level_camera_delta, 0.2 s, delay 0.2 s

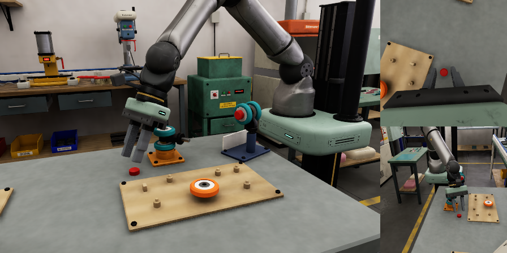R -134 236 569, -32 90 -30, -68 0 73, 35. Camera 285, -1 29 96, 100 2 0

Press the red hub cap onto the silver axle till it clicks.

R500527500
